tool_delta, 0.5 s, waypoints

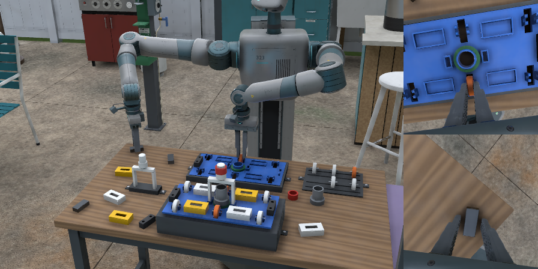R -325 972 1910, 0 100 0, -25 0 97, 44. L 129 936 1736, 0 100 -1, -96 0 28, 13. Base. Camera 994, -2 44 90, 100 4 0

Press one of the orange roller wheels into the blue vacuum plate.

R501499501500500500500 L500499493500500500488
